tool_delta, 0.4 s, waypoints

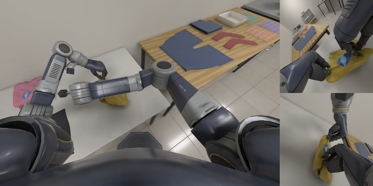R -219 483 265, 0 100 -1, -7 1 100, 0, tips 19 47 121, 27 58 126, 4 52 124, -13 49 121, -27 51 109. L -247 484 391, -1 100 -1, -98 -1 -19, 0, tips 16 -37 125, 22 -53 126, 1 -50 127, -12 -47 121, -28 -49 109. Base. Head 0 60. Camera 1414, 0 87 49, 100 0 0

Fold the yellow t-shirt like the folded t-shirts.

R508495500500499500500t500524486i492478490m501494497r500500500l500500500 L503508499501500500500t504464482i497524489m504513493r500499500l500500500 B455569499 E500499
